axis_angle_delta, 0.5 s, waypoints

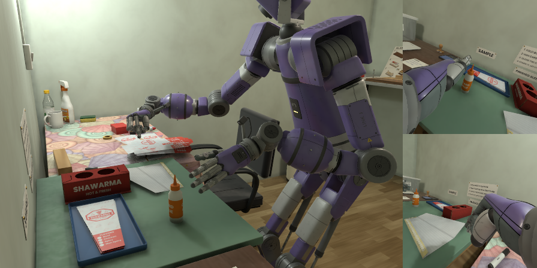R 555 -276 101, 12 67 -74, 72 46 53, 0, tips 21 44 80, 18 47 124, 6 43 74, -10 40 67. L 435 167 98, 68 -40 -61, -60 -79 -14, 30, tips 56 -104 74, 27 -143 97, 4 -154 102, -18 -145 97. Base. Camera 675 989 458, -27 -92 -27, -96 29 -1

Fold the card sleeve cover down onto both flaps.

right position: 5.1 4.6 -2.0; rotation: 0.14 0.60 -0.79 27.1; thumb: 0.0 0.0 0.0; index: 0.0 0.1 0.1; middle: 0.0 0.0 0.0; ring: 0.0 0.0 0.0
left position: -2.6 -12.8 -2.1; rotation: 0.61 0.44 -0.66 34.0; thumb: 0.0 0.0 0.0; index: 0.0 0.0 0.0; middle: 0.0 0.0 0.0; ring: 0.0 0.0 0.0
base: 0.0 0.0 0.0
